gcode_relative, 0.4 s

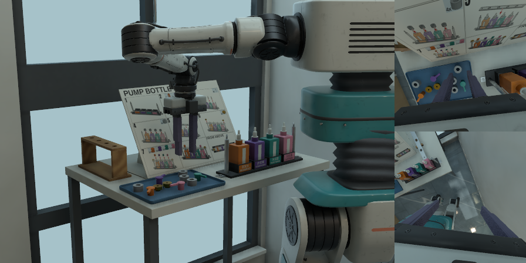R 315 -198 421, 0 0 -100, 0 -100 0, 128. L 335 415 88, 0 0 -100, 49 -87 0, 41. Base. Camera -1168 563 465, 97 -12 -21, -12 -99 0

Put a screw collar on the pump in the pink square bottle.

T2 G91 G1 X-1.9 Y8.0 Z-31.8 A-0.1 B0.1 C2.1 S41.4
